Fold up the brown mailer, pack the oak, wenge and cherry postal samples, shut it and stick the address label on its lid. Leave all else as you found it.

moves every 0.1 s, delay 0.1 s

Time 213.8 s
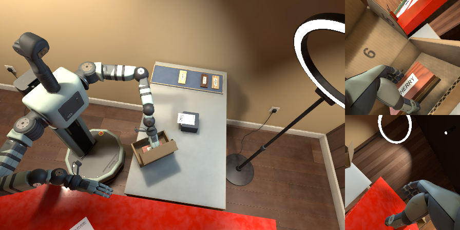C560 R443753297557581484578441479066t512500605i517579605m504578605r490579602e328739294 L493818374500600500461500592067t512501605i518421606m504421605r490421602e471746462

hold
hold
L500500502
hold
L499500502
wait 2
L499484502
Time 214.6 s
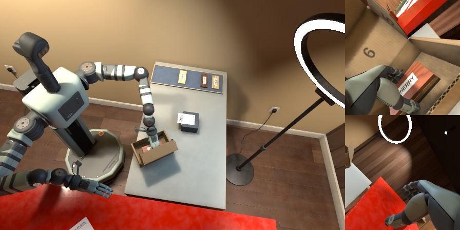C560 R443753297557581484578441479066t512500605i517579605m504578605r490579602e328739294 L493818374500600500461500592067t512501605i518421606m504421605r490421602e471746463

L499467503t501499500i500501500m500502500r500502500
L498453504498500499500t501496500i500504500m500505500r500505500e499481509
R499501504500500501500t500499500i500501500m500502500r500502500 L496448505496501498500t500496500r500505500
R499513518501499505500t500495500i500505500m500506500r500506500 L497443504493504497500t500496500i500504500m500505500r500505500
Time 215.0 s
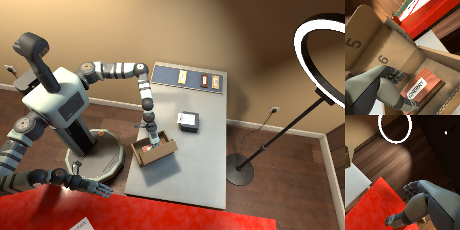C560 R443753297556581484578441478067t512500605i517579605m504579605r490579602e329739294 L492801376501600497462504592060t513498605i518424606m504425605r490425602e471738467

R500525534502498509500t500492499i500507500m500509500r500508500 L498441502492506497500t500496500i500504500m500504500r500504500
R500532542503498511500t500492499m500508500r500507500 L499441501492507498500t500496500i500504500e496484511
R501533542503498512500i500504500r500505500 L500441500492508498500t499500500i500499500m500501500e496486509
R500533541502498513500 L501444497491508497500t500492500i500504500m500503500e496485506
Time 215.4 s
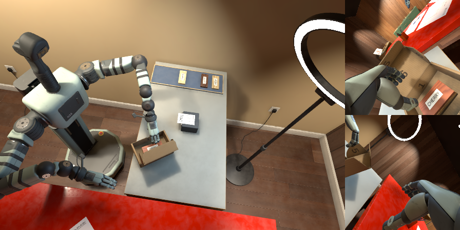C560 R443766313544589489587455479081t512490604i518587605m503588605r489588602e338738293 L492776375504599485472516595053t513494605i518428606m504429605r490429602e469731473

R500532541502498512500 L503449491492507497500t500499500i500501500m500501500
R500533542503498512500 L509462477495504498500t500498500m500501500
R500533541503498512500 L515475463t500501500m500499500
R500533540503498512500e549499510 L519486453
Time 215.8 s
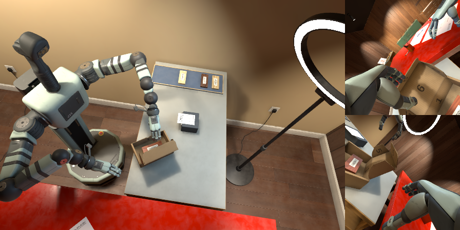C560 R443779329530595493593470480081t512490603i518588605m503589605r489589602e352736294 L495760368506597476478524595049t512491605i517429606m504430605r490429602e468725471

R500531538503498511500e547498513 L520492450500500500500
R499520524502499507500 L520503452
R498506510 L519512459
L511511476
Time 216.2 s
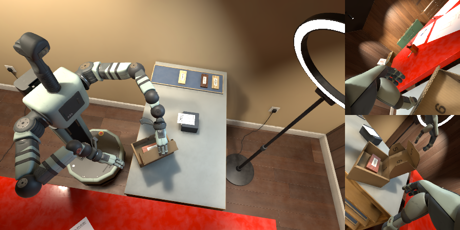C560 R443790341517598497597482481081t512490603i518588605m503589605r489589602e369735298 L505760346505597477479524595049t513491605i518429606m504430605r490429602e466722441

R498498501500500500500 L503504492
hold
hold
hold
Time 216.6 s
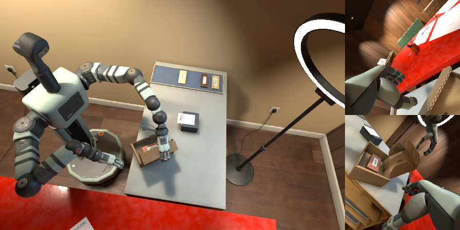C560 R442790341517598497597482481081t512490603i518588605m503589605r489589602e370734298 L506761343505597477478524595050t513491605i518429606m504430605r490429602e465723438

hold
hold
R500499501
hold
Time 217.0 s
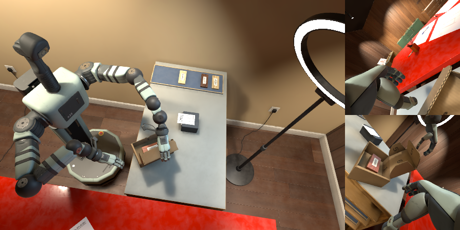C560 R443790341517598497597483481081t512490603i518588605m503589605r489589602e370734298 L506761343505597477478524595050t513491605i518429606m504430605r490429602e465723438

hold
hold
hold
L496506502
L494513504501500500500
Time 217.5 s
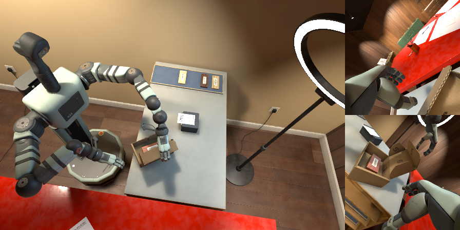C560 R443790341517598497597483481081t512490603i518588605m503589605r489589602e370734298 L506761343505597477478524595050t513491605i518429606m504430605r490429602e465723438

L495514508507499502500
L496511511514498503500
L495509512517498504500
L493509513517498504500t500501500
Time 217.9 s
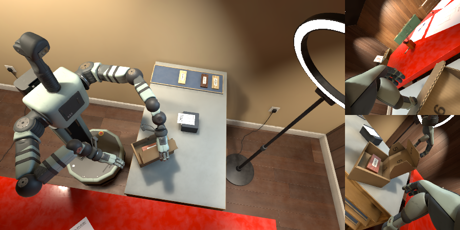C560 R443790341517598497597483481081t512490603i518588605m503589605r489589602e370734298 L504767347503599490476510597049t513491605i518429606m504430605r490429602e463721434

L492512515512498503500
L491516516507499502500
L492521516504500501500t501501500e508512510
L493523513
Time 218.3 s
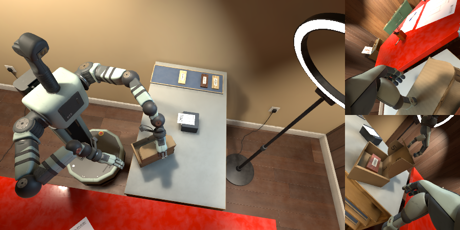C560 R443790341517598497597482481081t512490603i518588605m503589605r489589602e370734298 L501772352499600505474495596050t512492605i518429606m504430605r490429602e462719432

L496517508
hold
L498503501500500500500
hold
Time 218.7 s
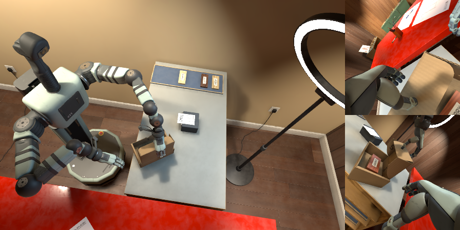C560 R443790341517598497597482481081t512490603i518588605m503589605r489589602e370734298 L500777356499600507474493596051t513493605i518429606m504430605r490429602e465723436

Lt501500500
L499502502498500500500
L494505509493500498500
L489508517487500497500t501499500
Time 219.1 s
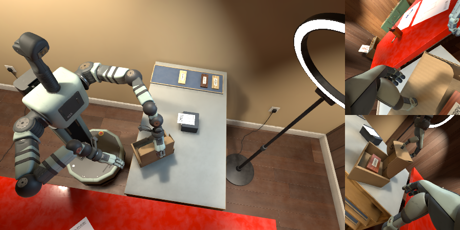C560 R443790341517598497597483481081t512490603i518588605m503589605r489589602e370734298 L499778356498600507474493596051t512493604i518429606m504430605r490429602e465723436

L485509523483500496500t502498500
R503501503501499500500 L484508525482500496500
R518509501505497502500 L483508524482500496500
R534518499510494503500 L483509522482501496500t501499500i500501500
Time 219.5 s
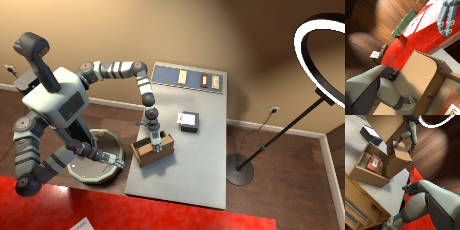C560 R444790341517599498597483482081t512490603i518588605m503589605r489589602e370736298 L494781365505599484475517595051t513492604i517428606m504430605r490429602e470734466

R544522497514493502500 L483512521482501495500
R546523498514493502500 L484515521482500495500
R544525502512493502500 L483519521483500496500i500502500
R540528507510494501500 L484521521483500496500
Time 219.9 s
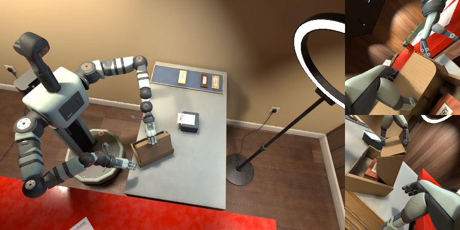C560 R463800341512598518599490489081t512490603i518588605m503589605r489589602e376745300 L488786373511591460477542588051t513493604i517428606m504429605r490429602e466745486

R536532512506497500500e529524518 L485524520483500496500i501503500
R530532516e528523520 L487524518484500496500t501498501
R517523518e522516517 L491516511490500497500t501497501i501504500
R504510515e511507509 L496506504i500502500r500501500
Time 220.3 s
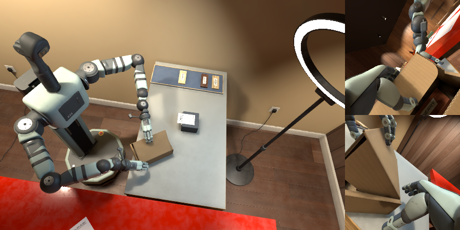C560 R476811346510596525599492492081t512490603i518588605m503589605r489589602e385752306 L483794379515580442479560577053t513494604i518427605m504429605r490429602e461753495

R498502508e502503502 Lt500492500i500503500m500502500r500505500
Lt499491499i499504500
Ri501500500 L498500500499500500500t500491499
Li500505500m500503499r500501500
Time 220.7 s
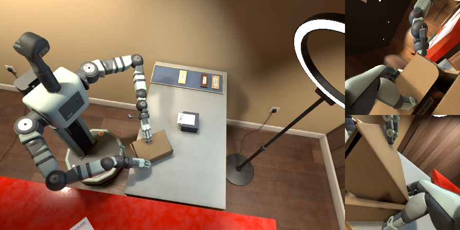C560 R477814349510596525599492492081t512490603i517589604m503589605r489589602e387754308 L483796380516578440480563575049t513491605i517428605m504429606r490432602e460755496

hold
Lt500494500m500504500
Ri502499500 Li500505500r500501500
L499504498504499501500t500496500i500504500m500503500
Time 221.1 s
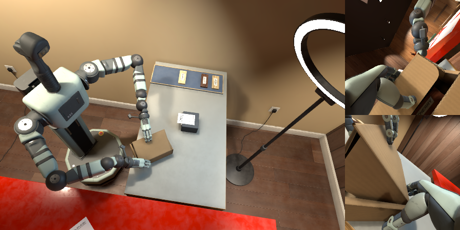C560 R478814349510596525599492492081t512490603i517589604m503589605r489589602e387754308 L483796380516578439480563575046t513489604i517429605m504430605r490432602e460755496

L500511496509496502500t500498500i500503500m500502500
L501516495512495503500i500502500e507502487
L501517495513496504500t500498500i500501500m500501500e508500485
R496496495 L499514500515497505500t500498500
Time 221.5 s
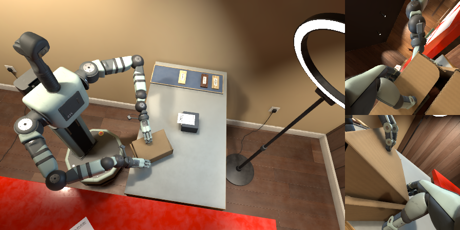C560 R477814350510596525599492492081t512490603i517588604m503589605r489589602e387754308 L483800380516584448475555580047t513490605i517430605m504431605r490433602e462755493

R493492489i502499500 L498507505517497506500t500499500i500499500m500499500r500499500
R487483484 L497505508518496506500t500499500i500498500m500499500r500498500
R481473483i500501500 L497507509518496506500t500499500r500498500
R477465483i499501500 L497510509516496506500t500501500i500499500m500501500r500498500
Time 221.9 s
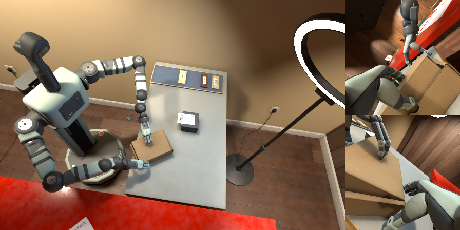C560 R475811346510596525599492492081t512490603i519587604m503589605r489589602e384752305 L482804382511594469468533589051t513492605i517428605m504427605r490432602e465750488

R476462485e478482487 L498511509513497505500t500502500i500498500m499500500r500497500
R482472490e484489491 L498508507508498503500t500506500i500494500m500496500r500492500
R492487496 Lt500508500i500493500m500494500r500491500
L499501501i500496500m500494500
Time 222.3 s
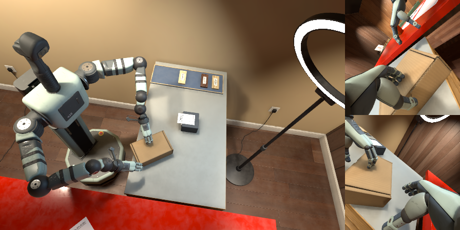C560 R466797340511596525599491492081t512490603i518588604m503589605r489589602e375745300 L482808385506599487462514591056t513494605i517425605m503425605r490427602e467746483

L500500500i500499500
hold
hold
hold
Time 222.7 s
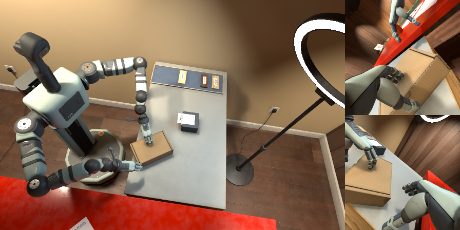C560 R466797340510596525599492492081t512490603i518588604m503589605r489589602e375745300 L482808386505599487462514591067t513500605i517421605m503419605r490421602e467747483

R498499500
Lm500501500
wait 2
L499500500m500502500
L499501500
hold
L499502501m500502500
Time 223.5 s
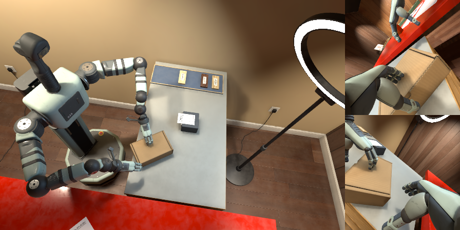C560 R466797339510596525599492492081t512490603i518588604m503589605r489589602e374745299 L482808385506599487462514591067t513500605i517421605m503420605r490421602e467747483

hold
Lm501503500
hold
hold
L504483499500499500500t500499500i500502500m500504501r500502500
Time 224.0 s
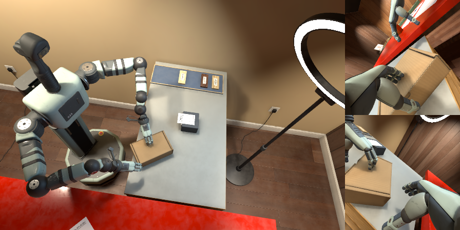C560 R466797339510596525599492492081t512490603i518588604m503589605r489589602e374745299 L482809385506599487462514591067t513500605i517421605m504420605r490421602e467747483

L511467497499496499500t500495500i500505500m500506501r500506500
L525468492497489497500t500492500i500508500m499508500r500509500
L536481489495483495500t500490500i500510500m500509500r500510500
L545489487494480493500t500490500i500511500m500510500r500511500
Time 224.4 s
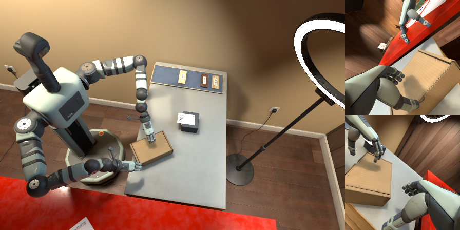C560 R466797340510596525599492492081t512490603i518588604m503589605r489589602e374745300 L487800384508599486456517588057t513496605i517426605m504427606r490427602e468742481

L549492487494479492500t500490500i500511500m500511500r500511500e506506479
L550493487493478492500t500490500i500505500m500505500r500505500
L549494487493478493500t500497500i500505500m500505500r500504500
L549493486493478493500t500497500
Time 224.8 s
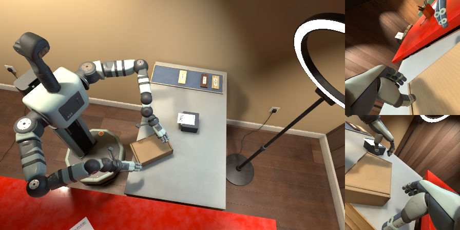C560 R466797339510596525599492492081t512490603i518588604m503589605r489589602e374744300 L508796378523596482434529569033t513484605i517438605m503439605r490439602e470743473

L548493486494479492500t500497499i500503499
L548493486494479492500t500489498i500506499m500503499e502510461
L546493487494480493500t500499500i500501500m500501500
L528496492496487495500i500499501
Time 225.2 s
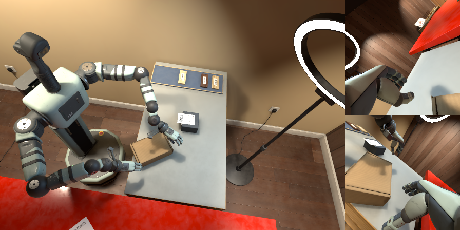C560 R466797339510596525599492492081t512490603i518588604m503589605r489589602e374744299 L530793372538591483420542542023t513478604i517443605m504442605r490441602e471745459

L509498498m500499500
hold
hold
hold
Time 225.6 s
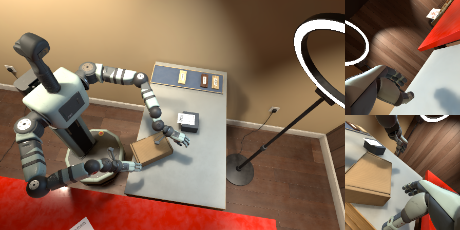C560 R466797339510596525599492492081t512490603i518588604m503589605r489589602e374744299 L538792370544588484417547531025t513480605i517442606m504442605r490441602e471747452

hold
L499500499
hold
L498499499
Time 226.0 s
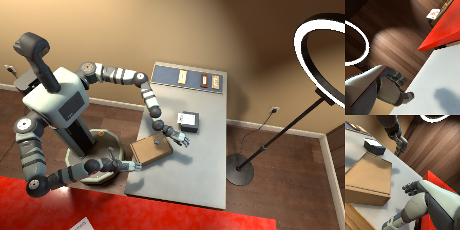C560 R466797339510596525599492492081t512490603i518588604m503589605r489589602e374744299 L538793370544588484417547531026t513480605i517442606m504442605r490441602e471747452

L498499500
hold
hold
B497500505
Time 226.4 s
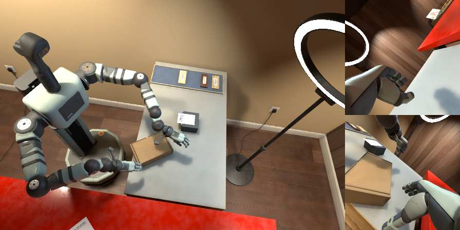C560 R466797339510596525599492492081t512490603i518588604m503589605r489589602e374744299 L538793369544588484417547532026t513480605i517442606m504442605r490441602e471747452

B487499518
B474498536
L496496504499500500500 B462496552
B457495559
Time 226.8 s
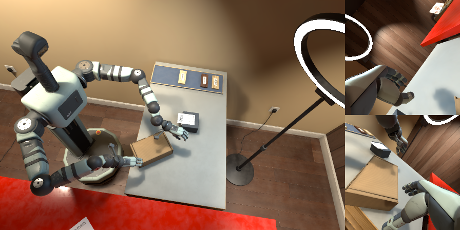C560 R465797353508596526600492501081t512490603i518588604m503589605r489589602e377744305 L534793390545589488415546524026t513480605i517442606m504442605r490441602e459747467

B456495560
B462496553
B473497539
B486499520
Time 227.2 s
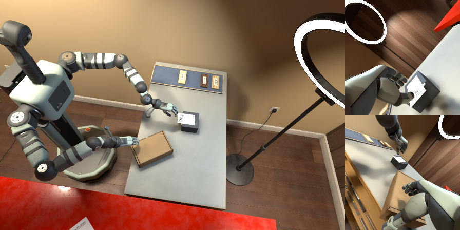C560 R458796377504596527598491516081t512490603i518588604m503589605r489589602e379744315 L521792423547588494412547511026t513480605i517442606m504442605r490441602e440747485

hold
hold
hold
hold
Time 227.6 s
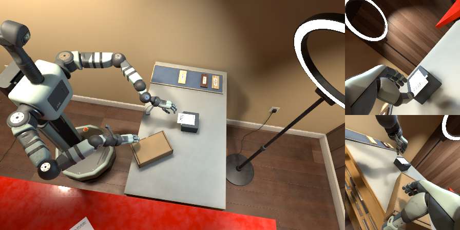C560 R459797379503596527598492518081t512490603i518588604m503589605r489589602e380745317 L521793426546589495412546509026t513480605i517442606m504442605r490441602e435747489

hold
hold
hold
hold
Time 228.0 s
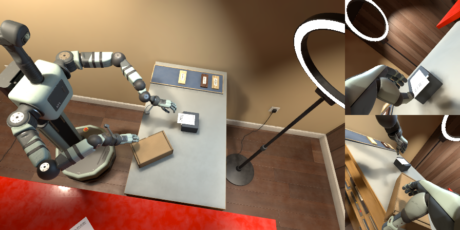C560 R458796379504596527598491518081t512490603i518588604m503589605r489589602e380744317 L520792427546588495412547509026t513480605i517442606m504442605r490441602e435747490

hold
hold
L500510500499500489500
L502522500498500479500
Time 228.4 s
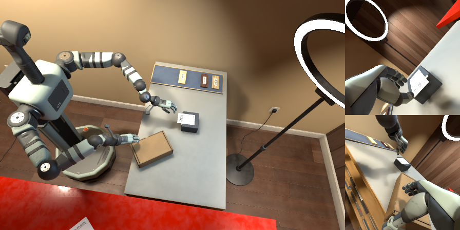C560 R458797379503596527598492518081t512490603i518588604m503589605r489589602e380744317 L520793426548588495413548509026t513480605i517442606m504441605r490441602e435747489

L503531502497500475500
L505530501497500475500
L509527501498500476500
L513522499498500478500
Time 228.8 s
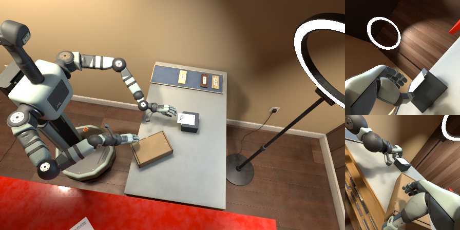C560 R458797379503596527598492518081t512490603i518588604m503589605r489589602e380744317 L524805426575566493434575507026t513480605i517442606m504441605r490441602e435754485

L514514497498501483500e490538459
L512505496499501491500
L512498498
L513498500
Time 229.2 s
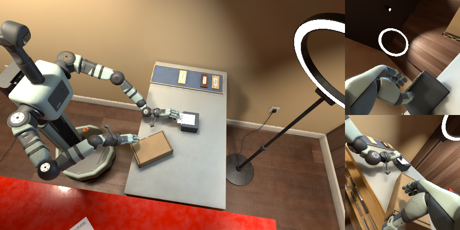C560 R458797379503596527598492518081t512490603i518588604m503589605r489589602e380744317 L531810425586550491450587506026t513480605i517442606m504441605r490441602e431768469

L509499501499500500500t500496500i500505500m500503500r500504500
L503499501t500494500i500507500m500505500r500505500
Li500507499r500505500
Lt500495500i500507499m500505500r500505500
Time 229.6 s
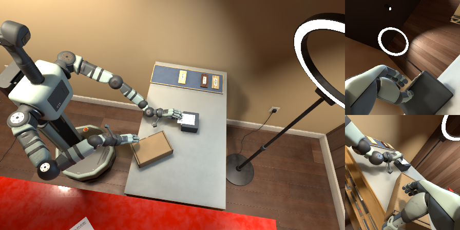C560 R458797379503596527598492518081t512490603i518588604m503589605r489589602e380745317 L534810425586550491450587505017t513476605i517447606m504445605r490445602e430771465

Lt500495500i500506500m500505500r500505500
Lt500495500m500505500r500505500
Lt499495500i500505500m500505500r500506500
Lt499495500i500505500m500505500r500506500
